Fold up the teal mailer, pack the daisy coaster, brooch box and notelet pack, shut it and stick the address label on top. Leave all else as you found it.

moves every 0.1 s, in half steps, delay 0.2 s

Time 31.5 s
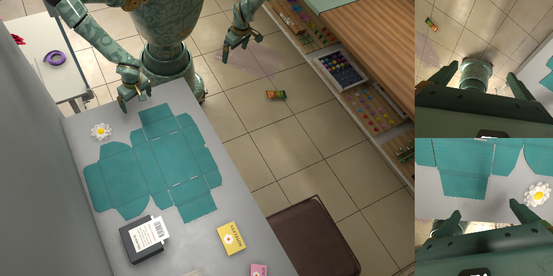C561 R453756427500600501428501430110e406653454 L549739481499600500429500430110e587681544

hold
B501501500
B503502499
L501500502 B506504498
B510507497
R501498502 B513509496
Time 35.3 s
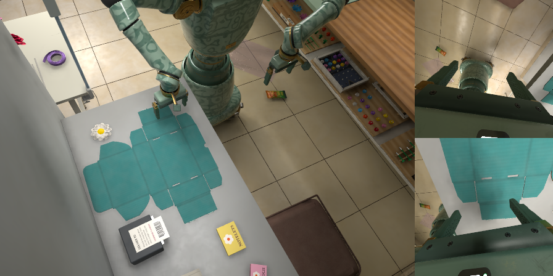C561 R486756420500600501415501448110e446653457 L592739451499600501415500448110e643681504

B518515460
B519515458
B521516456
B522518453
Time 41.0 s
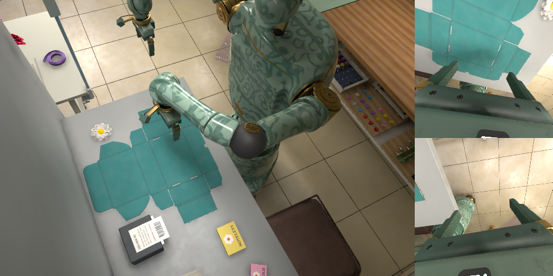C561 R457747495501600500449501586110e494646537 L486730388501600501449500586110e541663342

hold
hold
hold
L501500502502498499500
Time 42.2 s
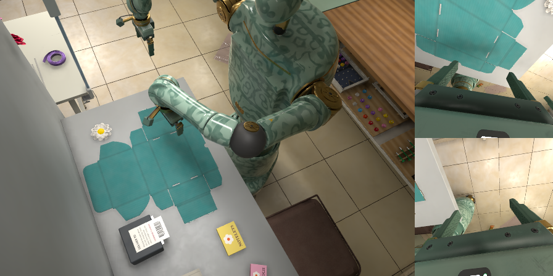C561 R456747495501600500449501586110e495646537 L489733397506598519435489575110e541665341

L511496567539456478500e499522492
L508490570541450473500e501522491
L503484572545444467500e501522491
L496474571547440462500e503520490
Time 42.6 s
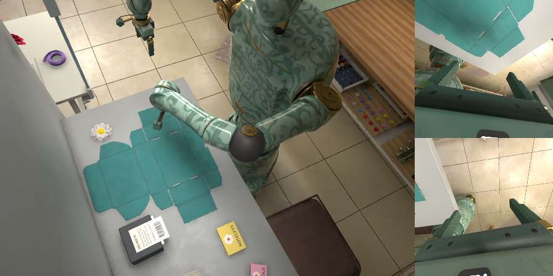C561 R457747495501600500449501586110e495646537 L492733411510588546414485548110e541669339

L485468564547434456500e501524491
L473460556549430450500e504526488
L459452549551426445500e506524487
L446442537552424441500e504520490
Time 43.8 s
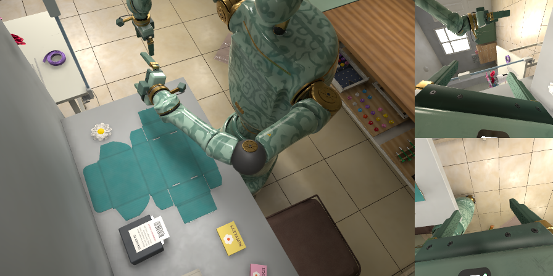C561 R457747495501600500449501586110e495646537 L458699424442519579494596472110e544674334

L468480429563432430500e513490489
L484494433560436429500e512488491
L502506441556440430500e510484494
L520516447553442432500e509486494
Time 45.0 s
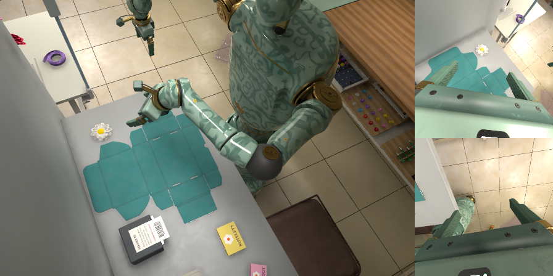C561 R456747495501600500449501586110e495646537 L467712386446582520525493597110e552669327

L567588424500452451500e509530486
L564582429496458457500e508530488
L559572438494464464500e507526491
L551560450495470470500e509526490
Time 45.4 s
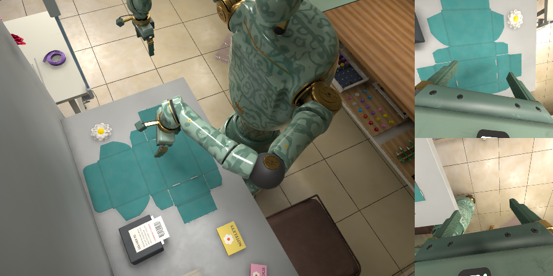C561 R457747495501600500449501586110e495646537 L481731370476597508483488598110e554676323

L544548459495476476500e504520494
L533534470495482483500e501512497
L520518481496488489500e503510497
L510508494
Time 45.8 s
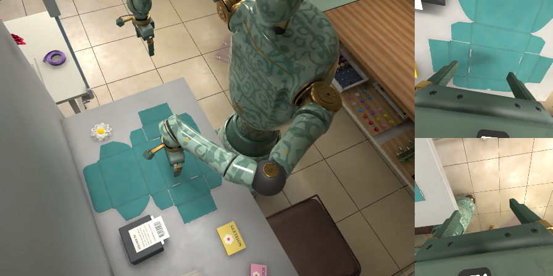C561 R456747495501600500449501586110e495646537 L491743360496600502461497592110e556680321

L504502499499500498500
hold
hold
hold
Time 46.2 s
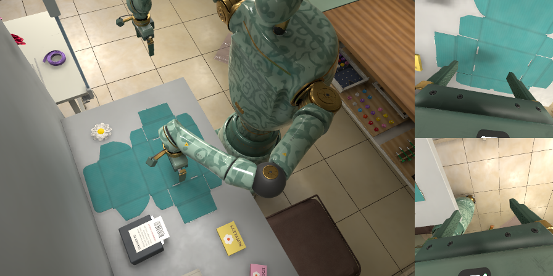C561 R457747495501600500449501586110e495646537 L493745358500600500458500591110e556681321

R501500502500502500500
R498500505498506501500e502512510
R495498509496510500500e508524525
R494500511495516498500e511536534
R492502512492522497500e514548540
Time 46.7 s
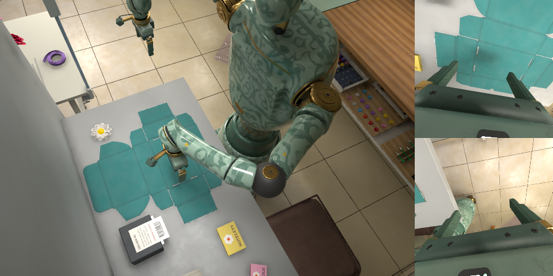C561 R456747496501600498453502588110e496649540 L493745358500600500458500591110e556681321

R491506510490524496500e512564542
R491512504489524494500e511578543
R491518495487524490500e506592536
R492522480487524488500e496602523
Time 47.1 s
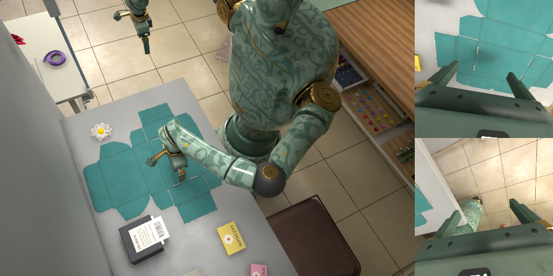C561 R454748498504599491469510594110e498662549 L493745358500600500458500591110e556681321

R492524462486520486500e489612511
R489524446488514485500e477620492
R488520425490508485500e464618469
R487514406490502487500e453608447
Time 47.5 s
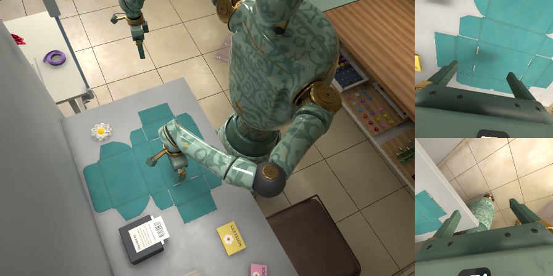C561 R452753490512597479485522596110e496686551 L493745358500600500458500591110e556681321

R483500393494496491500e445590427
R485492386498490494500
R483476380500486500500
R484464379504484505500e439534391
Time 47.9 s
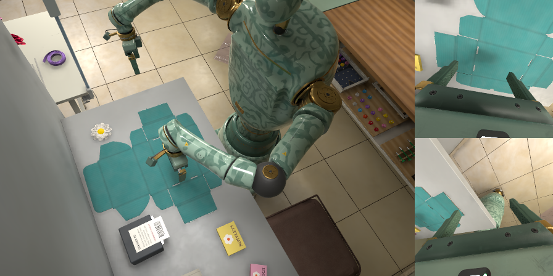C561 R448754468520595476484528595110e484707536 L493745358500600500458500591110e556681321

R486454383506482509500e445518388
R489448390505482513500e453500392
R491444402507484517500e463488401
R495444416507486517500e472480412
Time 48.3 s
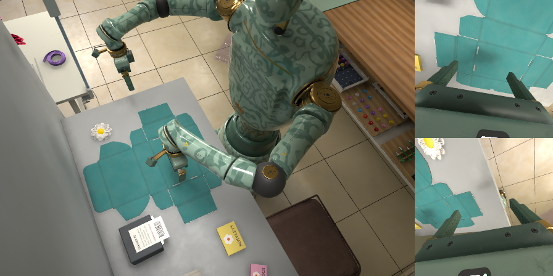C561 R445745442518597482471523593110e472711512 L493745358500600500458500591110e556681321

R497450432507488517500e478478427
R498458447506490515500e486480443
R500470463502494510500e491486461
R501482480500498506500
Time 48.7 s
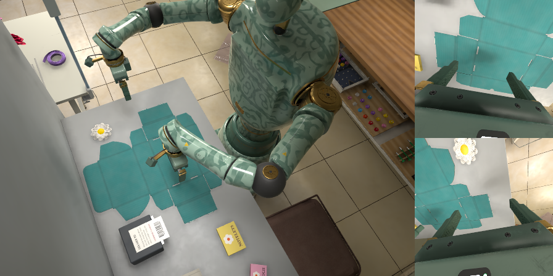C561 R443735427508599489460513591110e467706495 L493745358500600500458500591110e556681321

R502494493
hold
hold
R501498502
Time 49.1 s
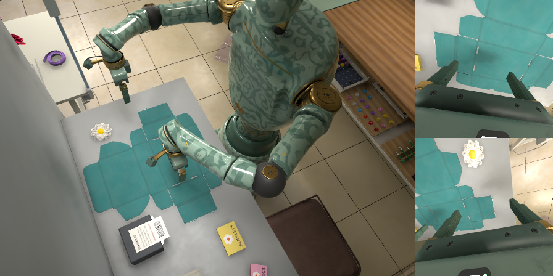C561 R443732424505599489459512590110e466705492 L493745358500600500458500591110e556681321

R502504499500500500460 L497504499500500500460
R507528486500498500460 L482526492500500500460
R515556473500498500460 L466552484500500500460
R520580458500500500460e521562466 L451570474500500500460
R523594450500500500468e531574458 L446578472498500501468
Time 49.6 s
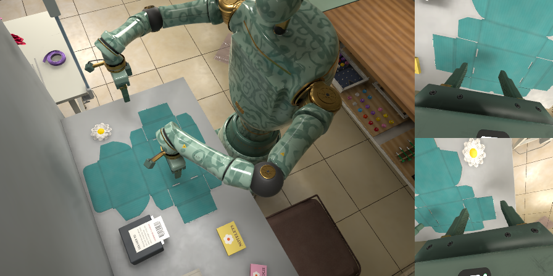C561 R445739421505599489458512590062e467709490 L489751356500600500458500591062e553685323

R526596451e535570458 L449570475
R523588454 L460556481
R521574461 L478532489
R518560469
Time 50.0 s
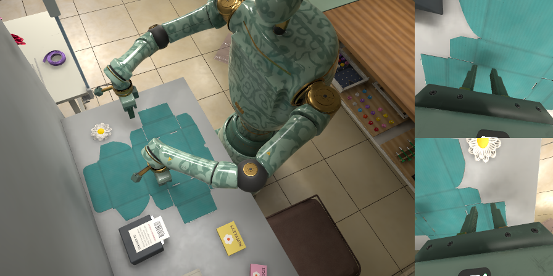C561 R450759410506599489458512590030e474723481 L479766351501600500458500591030e547696331

R510532483
R502510495
hold
hold
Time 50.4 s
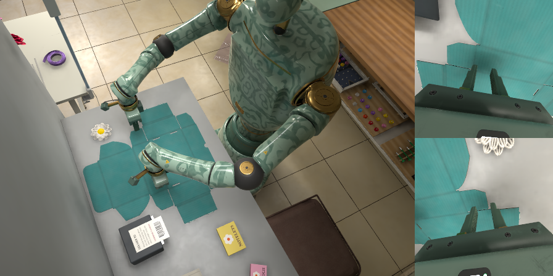C561 R452767406505599489458512590030e477728477 L478768351500600500458500591030e546697331

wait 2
R503496501 L500498500
hold
L501496502
hold
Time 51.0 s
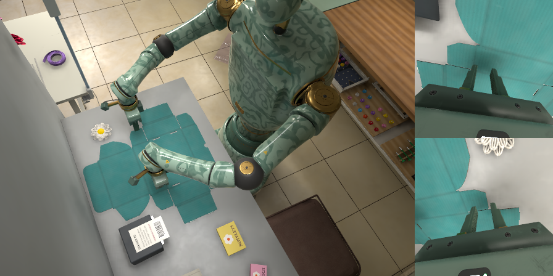C561 R452767406505599489458512590030e477728477 L478768350500600500458500591030e546697331

hold
hold
R501528497 L495524504
R500554496 L490548508
R503554497 L492552507
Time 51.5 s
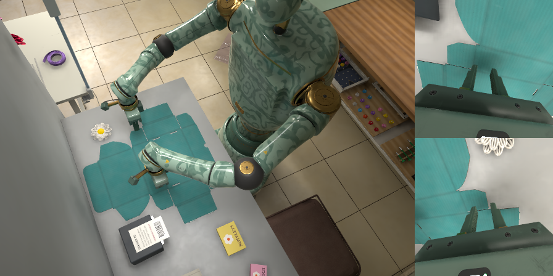C561 R452767406505599489458512590030e478728477 L477768351500600500458500591030e546698332

R503534497 L497540503
R506516493 L501522502
R506510489
R509510484
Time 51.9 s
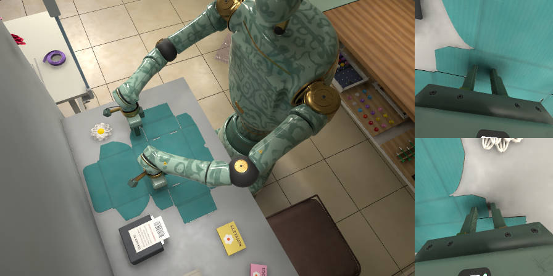C561 R452776405505599489458512590031e480731476 L476776352499600500458500591030e544702335

R510506481
R510500483
R504492490
R504478490e499500498
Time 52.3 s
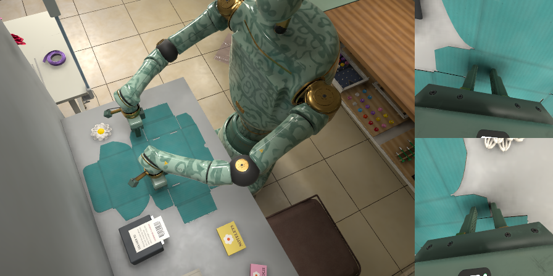C561 R453776404505599491458511590031e480731474 L476776352499600500458500591029e544702335

R506468487
R508464482
R510462477
R513462469
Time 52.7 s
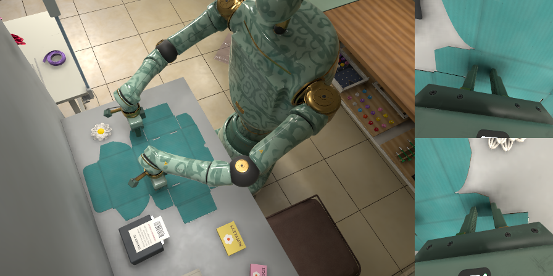C561 R454772403505599490458511590032e479730473 L476776352499600500458500591029e544702335

R518464463
R522470453495498498500
R527478444492500497500
R531492436491500495500
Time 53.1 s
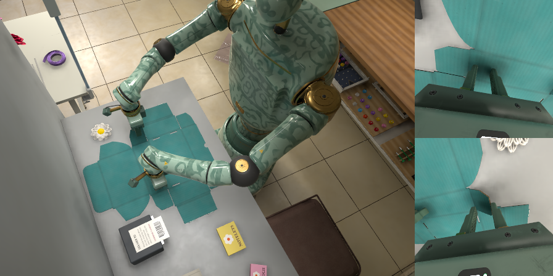C561 R456763398505599490458511590032e478725468 L476776352499600500458500591029e544702335

R532506434490498496500
R528526441490498496500
R523540454491500495500 L504512499
R512554476491500495500 L504498499
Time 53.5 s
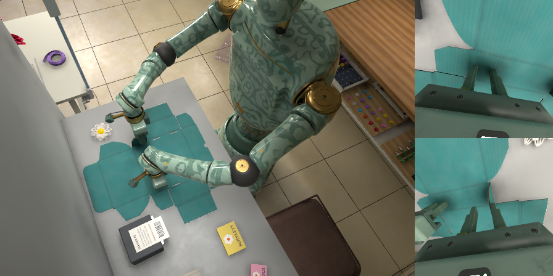C561 R462760384507599484458517589029e480724459 L476776352499600500458499591029e544702335

R506550487490500496500 L507484495
R503544497e520526503 L516472470505500502500
R502536499 L530468441510500504500
R502528499 L540480422513500506500
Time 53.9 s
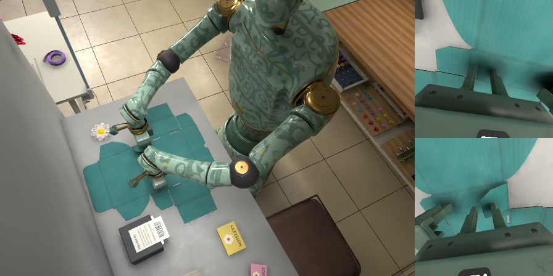C561 R464771380510597479459524588030e485730458 L477774351500600501458499591030e547701332

R500520500 L540494422512500504500
R501518502 L531510436508500503500
R501518502499500498500 L519526456505500502500
L507532480
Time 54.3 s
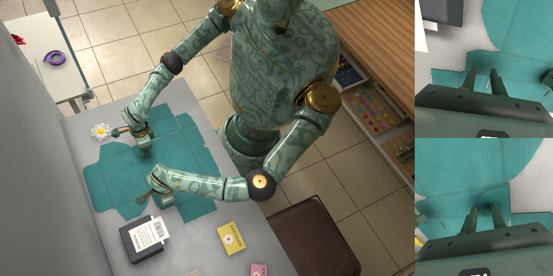C561 R464774379510597478459524588030e486730458 L485771335496599509458490590030e558701322

L499530496
L496520506
L493508509
L493506514
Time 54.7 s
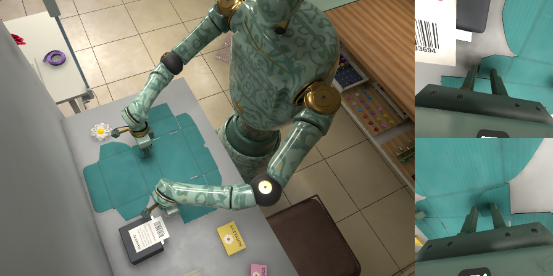C561 R464774379510597478459524588030e486730458 L486776331495599511458488590030e559704322

L491504516
L491498514
L493490509
L494476511
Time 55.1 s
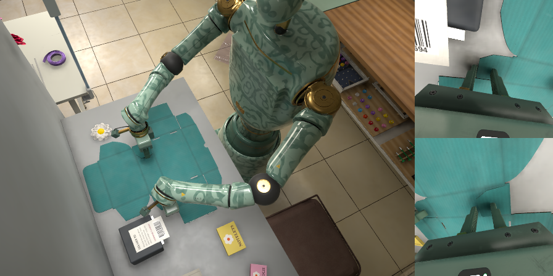C561 R464774379510597478459524588030e486731458 L486776332496599509458490590032e558704322

L493468514
L490466519
L487464522e493476498
L484464530e490476502
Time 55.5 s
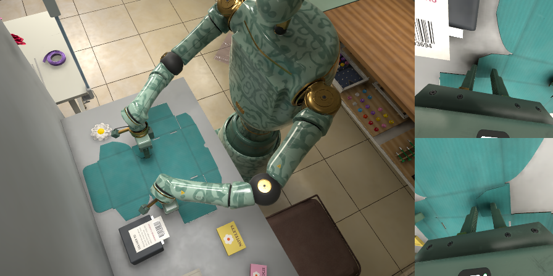C561 R464774379510597478459524588030e486730458 L485771333495599509458490590032e558701322

L481466538e487480505
L476470548505500502500
L471478557508500503500
L467492565509500505500
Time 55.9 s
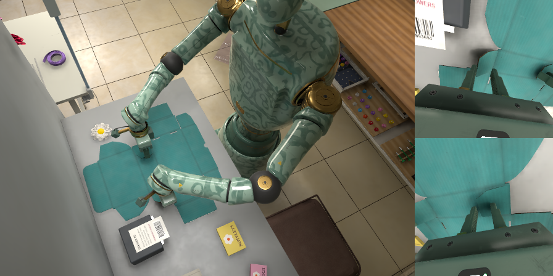C561 R464774379510597478459524588030e486731458 L483763338495599509458489590032e555695322

L466508565509502505500
L469524557510502504500
L476538542510500504500
L485552523509500505500
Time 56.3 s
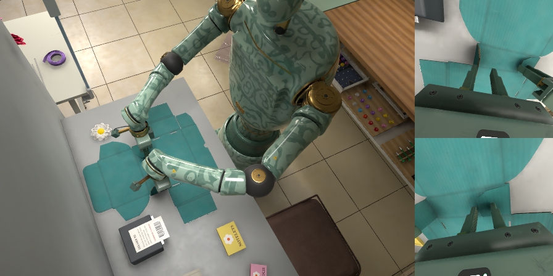C561 R464774379510597478459524588029e486731458 L477760352493599515459483590029e550696327

L492552512509500505500
L497546503
L498540501503500501500
L497530499
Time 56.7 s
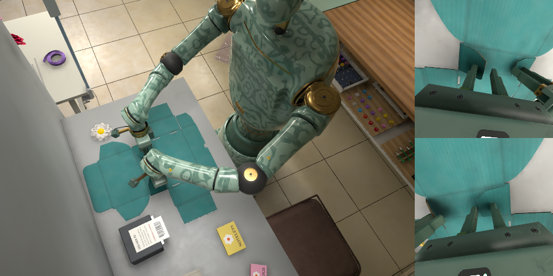C561 R464774379510597478459524588030e486731458 L474770357490597521459477588030e549703330

L500520500
hold
L499516498
hold
